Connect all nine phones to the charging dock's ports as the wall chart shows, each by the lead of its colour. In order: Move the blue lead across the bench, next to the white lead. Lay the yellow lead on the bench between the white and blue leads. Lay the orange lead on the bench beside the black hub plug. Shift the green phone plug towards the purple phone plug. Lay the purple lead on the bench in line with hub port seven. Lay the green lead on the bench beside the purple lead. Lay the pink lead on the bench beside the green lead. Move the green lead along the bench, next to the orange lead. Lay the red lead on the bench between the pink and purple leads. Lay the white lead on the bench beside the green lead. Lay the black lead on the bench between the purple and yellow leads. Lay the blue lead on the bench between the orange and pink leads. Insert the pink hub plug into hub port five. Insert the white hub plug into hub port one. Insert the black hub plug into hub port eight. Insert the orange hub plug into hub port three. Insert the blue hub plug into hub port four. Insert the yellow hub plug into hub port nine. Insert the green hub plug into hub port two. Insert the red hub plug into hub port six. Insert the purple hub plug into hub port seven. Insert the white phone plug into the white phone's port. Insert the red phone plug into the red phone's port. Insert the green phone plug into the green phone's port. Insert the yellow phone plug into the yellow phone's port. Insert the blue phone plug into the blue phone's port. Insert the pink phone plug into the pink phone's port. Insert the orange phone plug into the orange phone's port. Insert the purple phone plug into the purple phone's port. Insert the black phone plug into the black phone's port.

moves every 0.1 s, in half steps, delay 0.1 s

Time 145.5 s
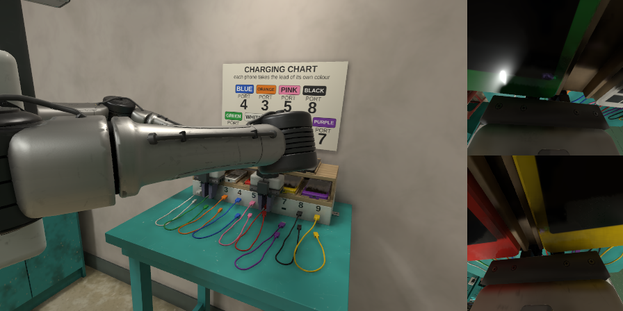C513 R525589439501600501590500457015e520520361 L478590461499600502590501457015e401520469

R506498512 L507498513
R502500504 L504500505
R500500503
R500500503503500500500 L504500505
hold
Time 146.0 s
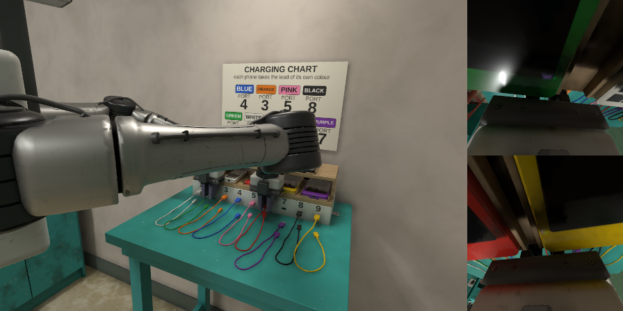C513 R525590439502600502590500457015e521520360 L478590461500600503590501457015e400520470

R502498504
R500498503
R500500500 L502500501
R498500496 L500502497
R496500495 L498502496
hold
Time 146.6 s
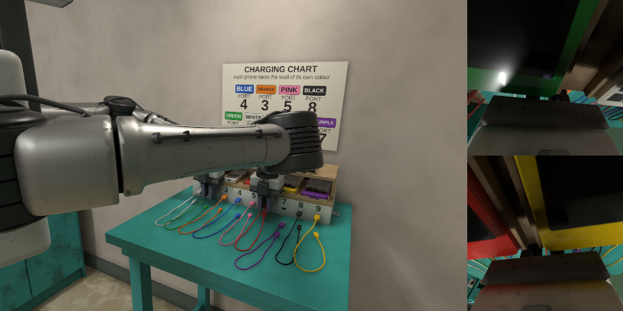C513 R525590439502600503590500457015e521520359 L478590461501600504590501457015e400520470

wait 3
L498502493
L497502490
hold
hold
R500500497 L499502494
R502500501500500500510 L500502497497502500510
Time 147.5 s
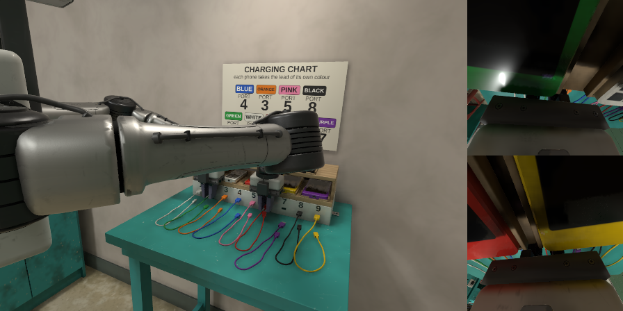C513 R525590439502600503590500457015e521520359 L478590461501600504590501457015e400520470

R502500501500500500509 L501502498499500502509
L501502498500500500500
hold
hold
hold
